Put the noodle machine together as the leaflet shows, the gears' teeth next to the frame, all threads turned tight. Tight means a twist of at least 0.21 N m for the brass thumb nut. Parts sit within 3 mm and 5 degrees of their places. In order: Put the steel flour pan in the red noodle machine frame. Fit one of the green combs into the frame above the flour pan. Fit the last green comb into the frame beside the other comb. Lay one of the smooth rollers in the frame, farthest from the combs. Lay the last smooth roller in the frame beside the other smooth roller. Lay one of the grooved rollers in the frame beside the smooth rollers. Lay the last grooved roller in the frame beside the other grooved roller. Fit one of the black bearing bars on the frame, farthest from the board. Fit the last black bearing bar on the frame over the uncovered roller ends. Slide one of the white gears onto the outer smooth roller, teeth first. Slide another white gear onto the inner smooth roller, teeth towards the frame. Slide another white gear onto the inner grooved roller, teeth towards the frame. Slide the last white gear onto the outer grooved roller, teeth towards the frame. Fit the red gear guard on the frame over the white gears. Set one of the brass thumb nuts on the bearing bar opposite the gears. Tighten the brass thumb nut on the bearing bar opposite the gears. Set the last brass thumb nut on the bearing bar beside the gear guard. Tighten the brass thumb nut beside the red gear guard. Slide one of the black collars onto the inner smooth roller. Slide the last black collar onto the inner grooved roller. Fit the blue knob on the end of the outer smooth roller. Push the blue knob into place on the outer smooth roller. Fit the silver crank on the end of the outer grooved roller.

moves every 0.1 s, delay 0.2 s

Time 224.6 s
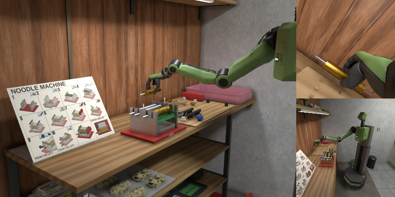C512 R506581686479596521423471557025t515526624i524566625m506566625r490543556e606558645

R527480435508480519500
R531481435505481517500
R532482440503484514500
R529484449501486511500
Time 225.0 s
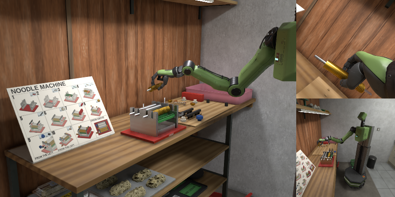C512 R512573669456586526422449537025t515526624i524566625m506566625r490543556e625571646

R525487458500489509500
R522490466500491507500
R518491474500493505500
R512494483499496503500
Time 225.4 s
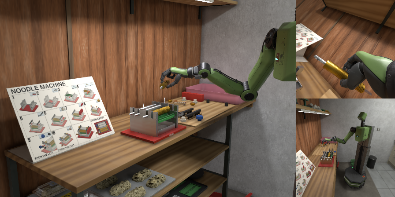C512 R525564644435574516428433517025t515526624i524566625m506566625r490543556e640576645

R506498492499498502500
hold
Rt500517495m500493497r500501500
hold
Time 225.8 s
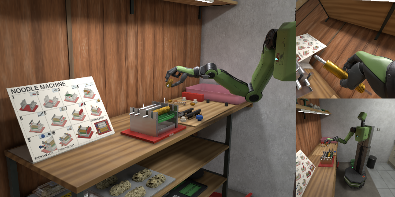C512 R530562636430571511430429512025t515526624i524565625m506566625r490543556e645577645

hold
hold
B500500504
B500500511
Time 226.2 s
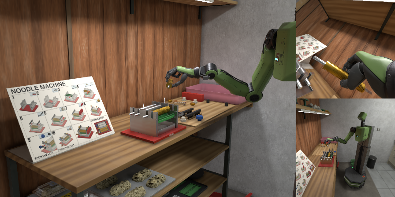C512 R530562636430571511430429512025t514525624i524565625m506565625r490543556e645577645

B500500519
B500500527
R500499498 B500500534
B500500541
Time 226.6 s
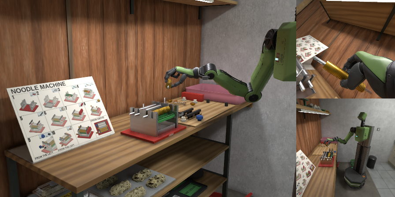C512 R528562633430571509430429510025t514525624i524565625m506565625r490543556e643577644

B500500547
R500499499t502518495i499493498m500494498 B500500553
B500500558
B500500564
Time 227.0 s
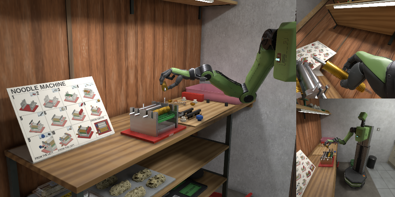C512 R520562615429571501429429502025t514525624i524565625m506565625r490543556e633577640

B500500569
R501499499 B500500573
B500500577
B500500580
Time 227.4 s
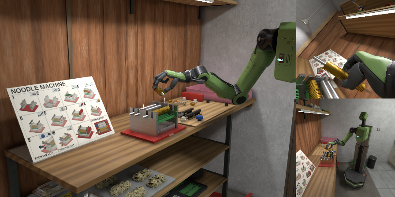C512 R512562586430571488430429489025t514525624i524565625m507566625r490543556e619577631

R501498499 B500500583
B500500585
B500500587
Rt503518495 B500500587
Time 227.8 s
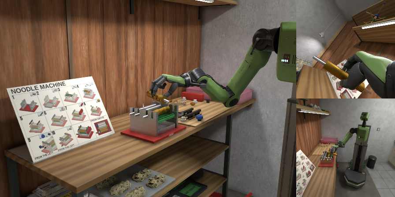C512 R510562553434571474434429475025t514525624i524565625m507566625r490543556e603578617

B500500586
B500500586
B500500585
B500500583
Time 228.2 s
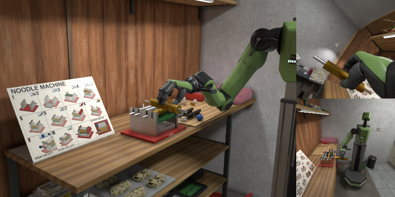C512 R516562513443571458442429459025t514525624i524565625m507566625r490543556e591578598

B500500580
B500500577
R501499501 B500500573
B500500568
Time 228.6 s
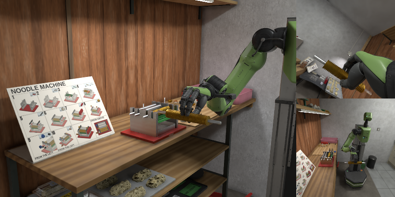C512 R535562472457571444456429445025t515525624i524565625m507566625r490543556e584578577

B500500562
B500500558
B500500552
R500499502 B500500545
